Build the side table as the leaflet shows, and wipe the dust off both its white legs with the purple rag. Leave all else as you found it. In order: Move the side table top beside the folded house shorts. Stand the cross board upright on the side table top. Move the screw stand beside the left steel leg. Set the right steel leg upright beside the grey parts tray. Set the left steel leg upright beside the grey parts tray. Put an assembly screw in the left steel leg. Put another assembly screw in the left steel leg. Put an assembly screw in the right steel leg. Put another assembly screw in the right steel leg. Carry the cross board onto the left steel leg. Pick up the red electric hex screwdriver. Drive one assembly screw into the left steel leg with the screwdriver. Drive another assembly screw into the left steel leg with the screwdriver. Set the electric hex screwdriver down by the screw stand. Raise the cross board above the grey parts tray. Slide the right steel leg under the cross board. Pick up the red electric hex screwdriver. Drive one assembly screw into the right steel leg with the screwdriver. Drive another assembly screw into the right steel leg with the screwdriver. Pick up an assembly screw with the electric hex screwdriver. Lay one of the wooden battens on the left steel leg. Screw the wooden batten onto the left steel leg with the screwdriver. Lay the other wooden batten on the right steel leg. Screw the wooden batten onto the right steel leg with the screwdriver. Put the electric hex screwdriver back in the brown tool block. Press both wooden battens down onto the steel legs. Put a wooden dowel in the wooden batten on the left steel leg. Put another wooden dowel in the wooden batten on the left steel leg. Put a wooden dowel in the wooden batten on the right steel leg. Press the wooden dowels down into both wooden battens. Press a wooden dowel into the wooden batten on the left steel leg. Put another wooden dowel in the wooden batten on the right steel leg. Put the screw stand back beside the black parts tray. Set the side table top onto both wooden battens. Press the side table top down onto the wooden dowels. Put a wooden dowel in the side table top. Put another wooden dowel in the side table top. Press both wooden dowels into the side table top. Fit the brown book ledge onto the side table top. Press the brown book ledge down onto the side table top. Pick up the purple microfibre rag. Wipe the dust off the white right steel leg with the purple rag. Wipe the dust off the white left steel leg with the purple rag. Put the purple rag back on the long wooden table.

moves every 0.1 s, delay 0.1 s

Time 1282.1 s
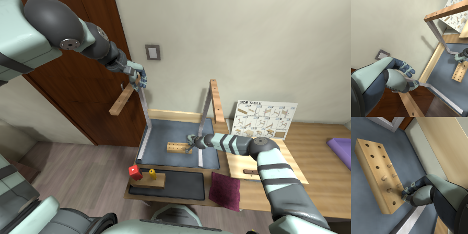C548 R527690356500600500469500595000t513532604i520541605m506545605r492535549e578597298 L467566348500600500460500408018t513476604i520445605m506445605r492466555e411523275 E506548

R501486499t500507498
R501485499
R501486499
R500486499r500500499
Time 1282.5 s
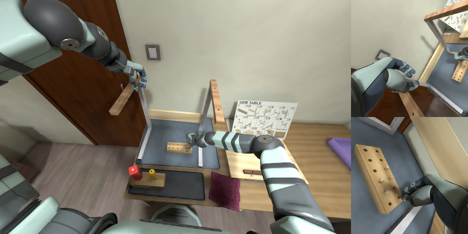C548 R527685356500600500469500595000t513532604i520541605m506545605r492536548e580593298 L467566348500600500460500408018t513476604i520445605m506445605r492466555e411523275 E506548

R500490499
R500494499t500508497m499494497
hold
hold
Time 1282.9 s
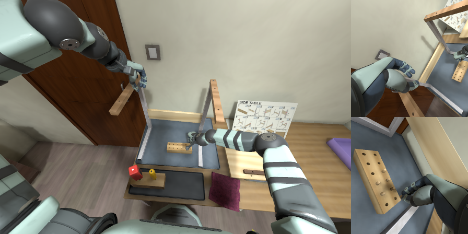C548 R527681356500600500469500595000t513533604i520541605m505545605r492536547e581591298 L467566348500600500460500408018t513476604i520445605m506445605r492466555e411523275 E506548

hold
Rt501507498i499496499m500495498
hold
hold
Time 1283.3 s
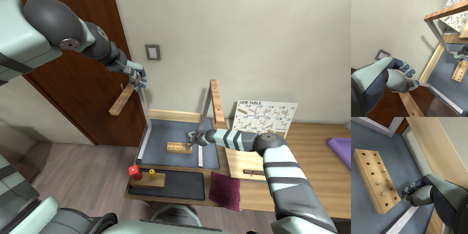C548 R527681356500600500469500595000t513534604i519539605m505546606r492536547e581591298 L467566348500600500460500408018t513476604i520445605m506445605r492466555e411523275 E506548

R503496497500499500500e506501497 L503504499
R507490493t500504499i500499500m500496498 L506511499500499500500
R516479486501499500500r500500501 L512526499500497500500
R524468480501498500500 L518540498500496500500
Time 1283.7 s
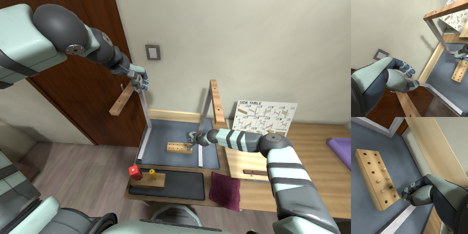C548 R530677353500600501468499595000t513534604i520539604m505546606r492536548e587588296 L469572348500600500462500407018t513476604i520445605m506445605r492466555e411524277 E506548

R530461476501497500500t500506498m500495498 L523549498500496500500
R532458474501497499500t500507498i499498500 L525553499500495500500
R533456473501497499500t500508497m500494497e539473470 L525555500500495500500
R532456473501496499500i499498499r500500499 L524555500500495500500
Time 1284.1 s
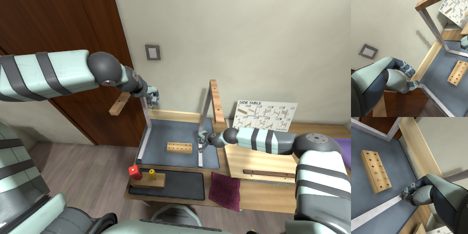C548 R542662344501600503464498593000t513534604i519539604m506546606r492536548e600578289 L478592348500600500468500405018t513476604i520445605m506445605r492466555e415527284 E506548

R532456473501496499500m499494497 L523555499500495500500e526518531
R532456472501497499500 L523555499501495500500e529521532
R531456474501497499500 L523555499501495499500e533524530
R530455478501497499500 L523555500500495499500e536527528
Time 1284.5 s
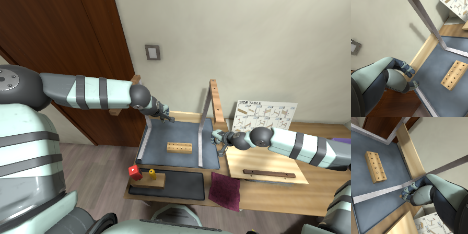C548 R555643332502600505460496591000t513535604i519539604m505545606r492536547e615568272 L489617349500600500475500403018t513476604i520445605m506445605r492466555e426534297 E506548

R525453489500498500500i499499499 L523555500500495500500e538531526
R518450501500499501500 L523555500501495500500e539535523
R513447513 L522555501500494500500e538539519
R510445520500500501500 L522555501500495500500
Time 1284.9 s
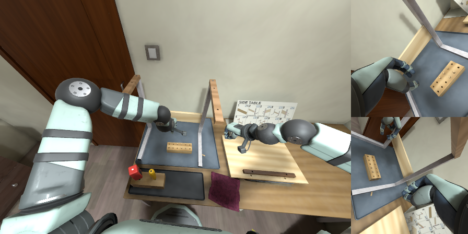C548 R565622330501600507457494590000t512537603i519541605m505543604r492536547e622562257 L499641349500600500483500401018t513476604i520445605m506445605r492466555e442547309 E506548

R508444522499500502500 L521555500501495500500
R508444521500500502500 L521553499501495499500
R508444521500500502500t501500500i500499500m500499500 L518549499500496499500
R508444521500500502500r500500501 L513545499500497500500
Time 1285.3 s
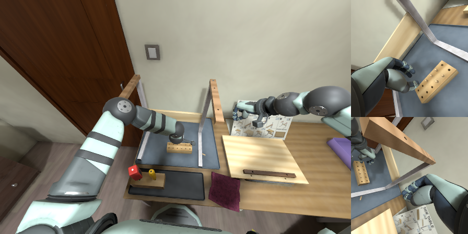C548 R570595341498600506457493590000t512536603i519541605m505543605r492536547e617550258 L510668349500600500491500400018t513476604i520445605m506445605r492466555e461569313 E506548

R507444522r500499502e482477516 L506538500
R506446522500500501500r500499503 L502530500
R504450522500500502500 L499519499501500499500
R500454523500501501500 L498510499
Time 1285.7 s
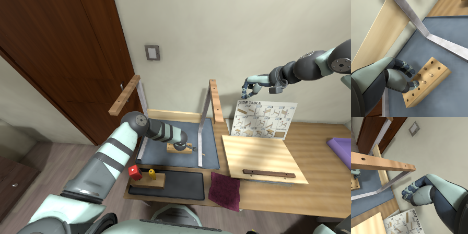C548 R573574350495600506457492590000t512535603i520541605m505543605r492535550e611542263 L512681349500600500492500400018t513476604i520445605m506445605r492466555e466579312 E506548

R486469525499504500500 L499503499
R470485529498506499500
R459499532497508497500 L499499499
R454507532497508497500
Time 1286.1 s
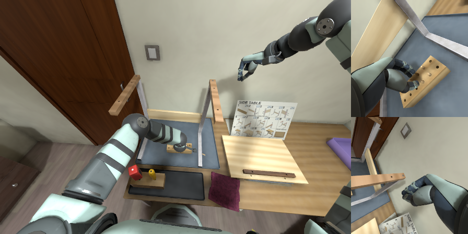C548 R563564364496600503464496593000t512535603i520541605m505543605r492535550e590531277 L512683349500600500492500400018t513476604i520445605m506445605r492466555e466582312 E506548

R458512528498507497500
R466514521499506498500
R480516511499504499500
R492518503
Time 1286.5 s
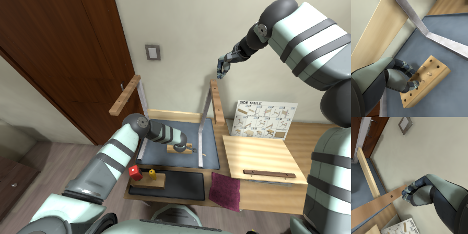C548 R549570373500600500472500596000t512535603i520541605m505543605r492535550e575532286 L512683349500600500492500400018t513476604i520445605m506445605r492466555e467582312 E506548

R499513499
R501507498
R500503498
hold
